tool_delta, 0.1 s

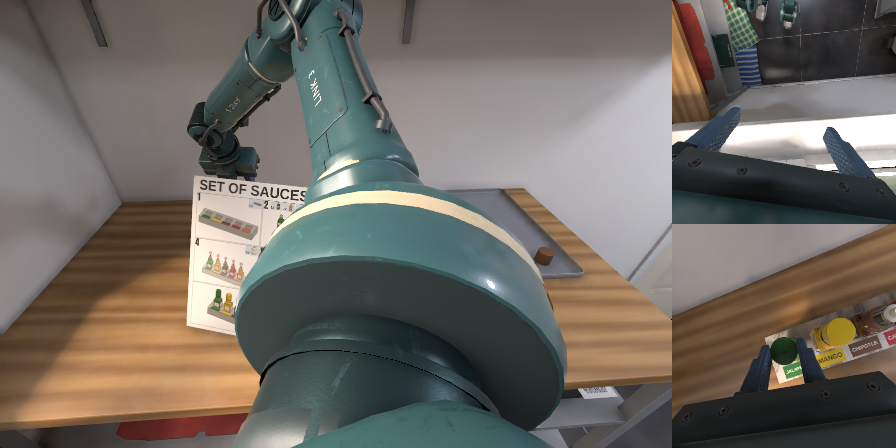R -224 364 658, 2 86 51, 100 2 -7, 33. L -463 143 -165, 0 100 0, -25 0 -97, 110. Base. Head -76 36. Camera 1398, 0 59 81, 100 0 0

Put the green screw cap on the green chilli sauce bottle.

R500499501481500532490 L499500501500500500500 B500500500
